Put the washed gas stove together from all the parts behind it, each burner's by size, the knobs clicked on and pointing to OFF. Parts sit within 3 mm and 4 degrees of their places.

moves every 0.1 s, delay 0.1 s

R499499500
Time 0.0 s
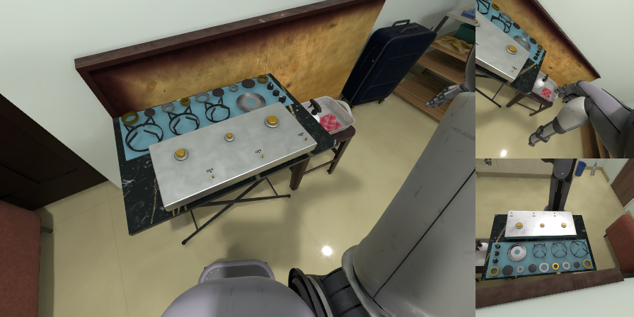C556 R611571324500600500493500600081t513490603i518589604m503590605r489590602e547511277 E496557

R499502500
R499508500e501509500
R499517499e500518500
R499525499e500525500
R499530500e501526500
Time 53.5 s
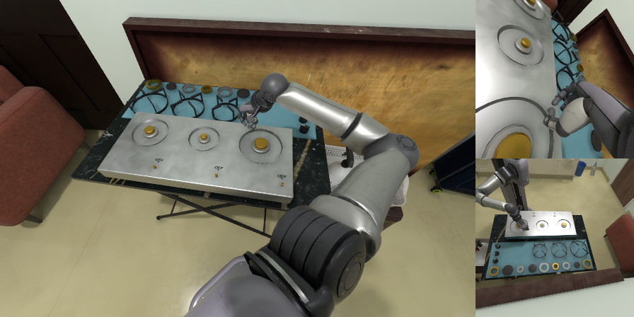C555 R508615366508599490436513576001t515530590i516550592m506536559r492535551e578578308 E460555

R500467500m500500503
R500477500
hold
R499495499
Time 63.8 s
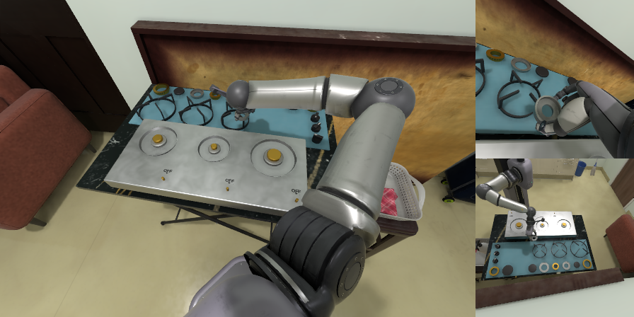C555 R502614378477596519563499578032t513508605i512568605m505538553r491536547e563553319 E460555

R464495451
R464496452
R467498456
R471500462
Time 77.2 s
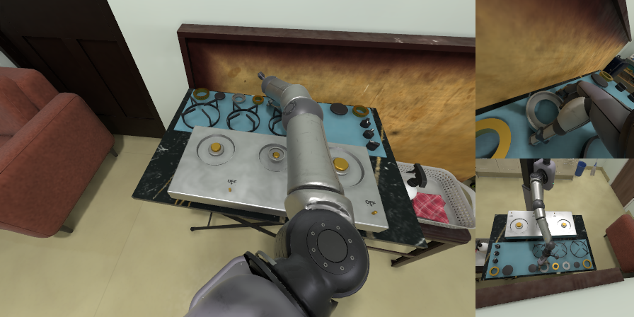C555 R545639427488591538595500531058t512491603i512586605m505537562r492534555e536574331 E460555

R499499499t500504501i500499500
Rt500511502i500492502m500500498r500500498
Rt501520502i501485502m500500497
Rt501523502i500483502r500500497
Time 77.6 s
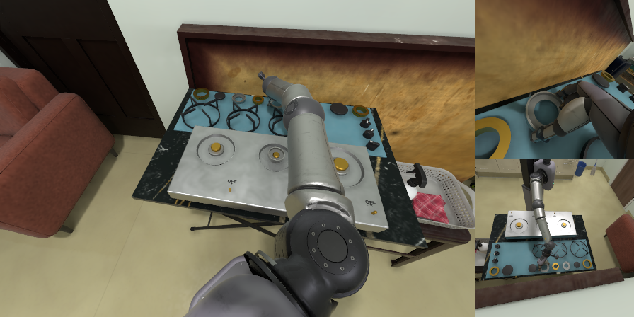C555 R545639427487591538594500533053t512494604i513582606m505537562r492534555e536574331 E460555

Ri500483502m500500497
Ri500482502m500500497r500500498
Rr500500498
Rt501519501m500500497r500500498
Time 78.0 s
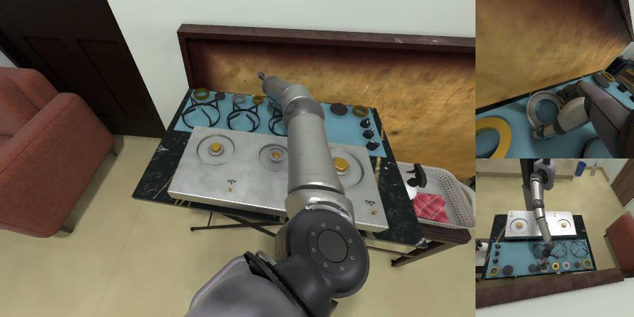C555 R545639427486591538594500533050t513497605i512582606m505537558r492534552e536574331 E460555

R500498499
R500492499t500519501i501481502m500500498r500500498
R500484499m500500498r500500498
R500471496
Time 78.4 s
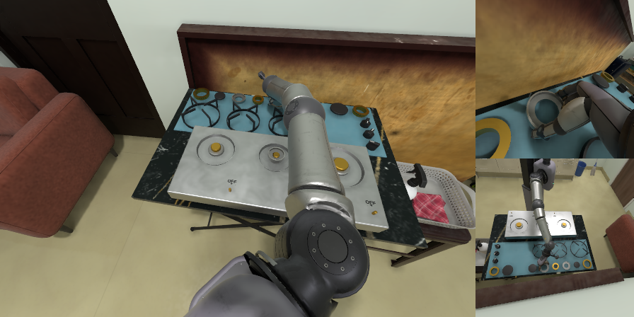C555 R545637427486591538594500533050t513497605i512582606m505537555r492534550e537573331 E460555

R502461491500501500500e525472493
R507454480500503500500m500501499r500501499
R512454467500506500500
R516460455500508500500
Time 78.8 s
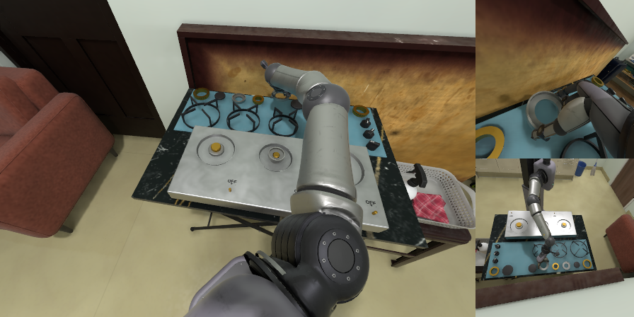C555 R547624423487591538595500531050t512497605i513581606m505537553r492534548e545564328 E460555

R518468446500510500500
R518477442500511500500r500501499e562521465
R516484440500510500500
R516489440500510500500e545573463
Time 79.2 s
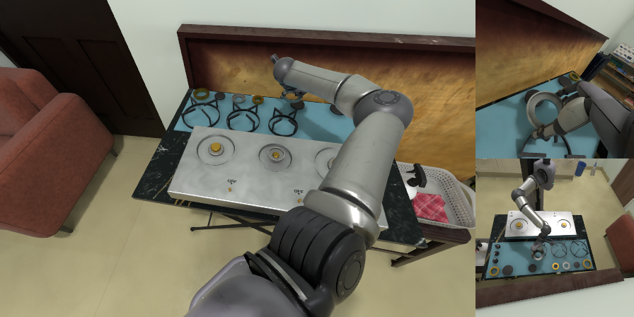C555 R554613405492591540598500519050t512497605i513581606m505538553r492535547e566560318 E460555

R517491439500511500500e530569465
R523492438499513500500e524550463
R524494437499513499500e522532462
R524497437499513499500e522520460
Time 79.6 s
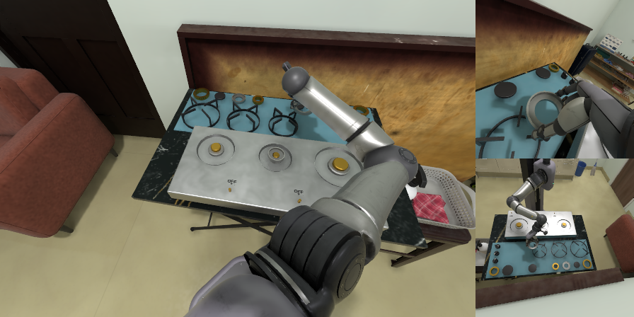C555 R560610383496591541600501506050t512497605i513581606m505538553r492536547e580584305 E460555

R523499437499513499500e523504459
R522501437499512500500e526488454
R522502438499512499500e525476453
R521502438499512499500e522474450
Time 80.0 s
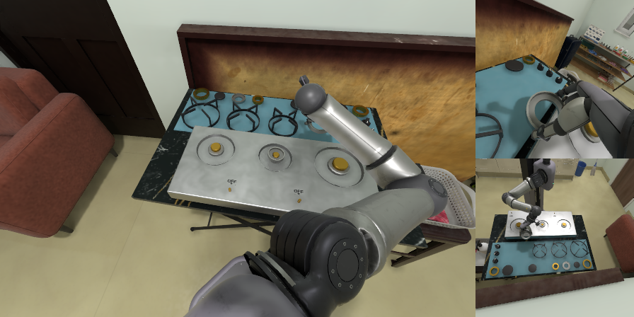C555 R568610361503591542600501491050t512497605i513581606m505538553r492536547e588587290 E460555

R520503439499512499500e517476449
R518505444499511500500e512476451
R516505451499509500500e508477454
R513505462498507500500e505477463
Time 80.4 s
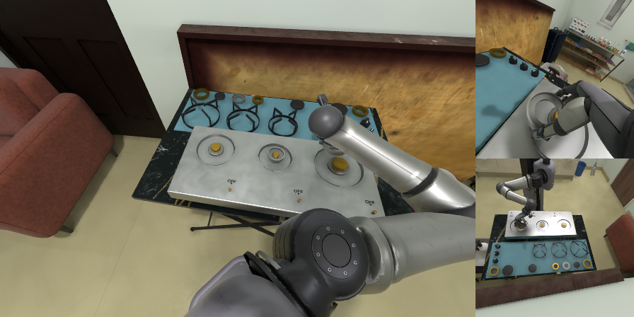C555 R576611340509591541597501477050t512497605i513581606m505538553r492536547e595579271 E460555

R509504473499505500500e501478475
R504503485
hold
hold
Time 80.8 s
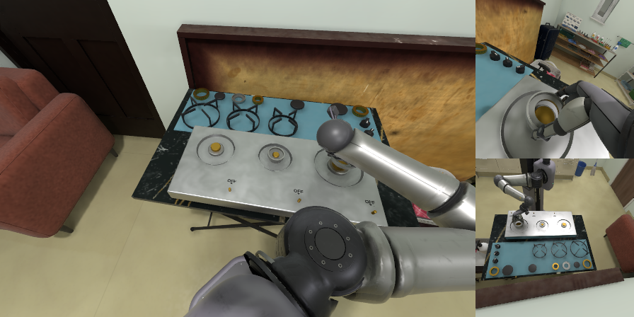C555 R579613331511591540596501472050t512497605i513581606m505538553r492536547e596572261 E460555

hold
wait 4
R499500501
hold
Rt502520502
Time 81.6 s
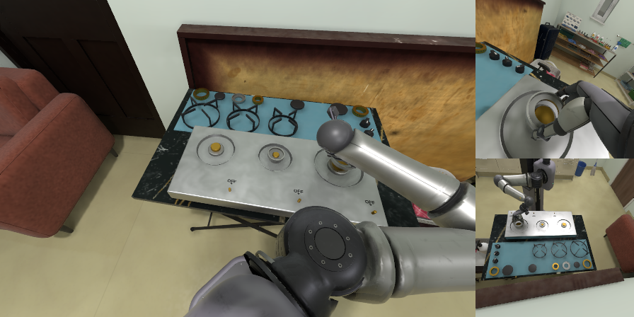C555 R579613331511591540596501472050t512497605i513581606m505538553r492536547e596572260 E460555

hold
hold
R499502499
R499505498e500494498
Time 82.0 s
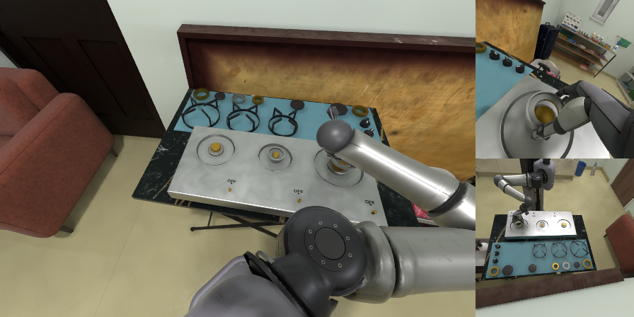C555 R579613331511591540596501472051t513496605i513581606m505538553r492536547e596572260 E460555

R499508497e499490500
R499510498e500490500
R499510499e500493501
R499510500
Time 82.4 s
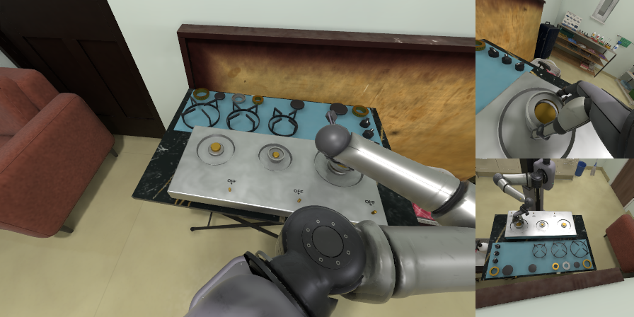C555 R579616330511591540596501472051t513496605i513581606m505538553r492536547e596569260 E460555

R499507500
R499506500
Rt500520501
hold
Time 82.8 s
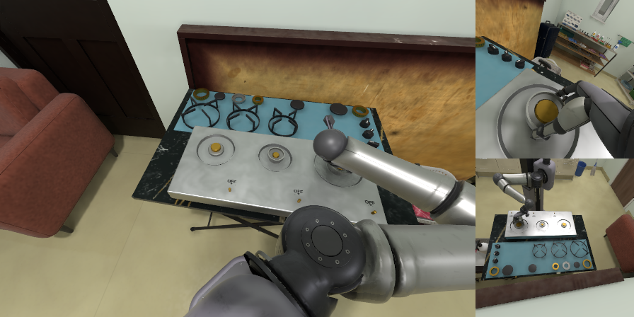C555 R579620330511591539596501472051t513496605i513581606m505538553r492536547e596568261 E460555

hold
Rt500515502i501487502
R499498500t500505501i500496501
Rt500499500i500501500
Rt501498500i500501500
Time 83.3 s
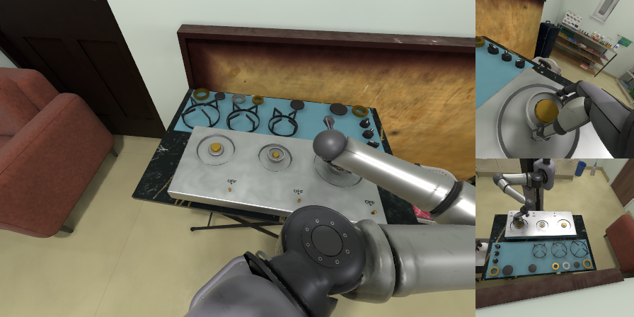C555 R579620330511591539596501472051t513496605i513582606m505538553r492536547e596568261 E460555

Rt501497499i500502499
R498497500t500497499i500502499
R498492500i500502499
R498485500i500503499
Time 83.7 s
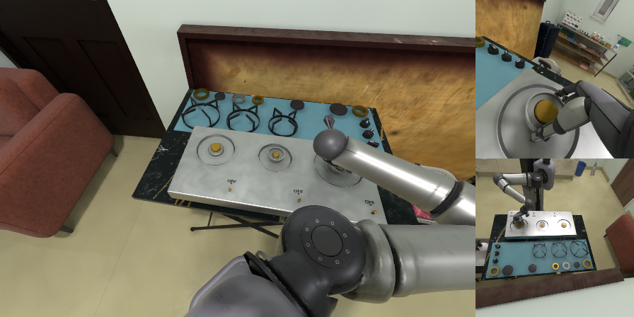C555 R579619330511591540596501472055t513492604i513583606m505538553r492536547e596568261 E460555

R499475500
R500467500t500499500i500505499m500499504r500499504e499493497
R499466500i500505498m500499506e500487496
R499471499t500499500i500505499m500499506r500499504e499486497
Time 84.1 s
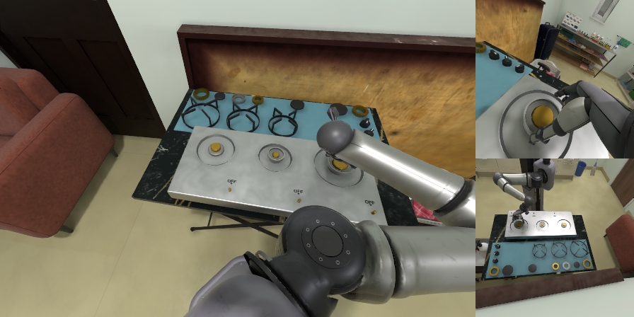C555 R579611330511591540596501472057t513491603i513583606m505538554r492535548e596568260 E460555

R499481500i500503499m500500505r500499505e499492500
R499491500m500500504
Ri500501500
Rr500500502
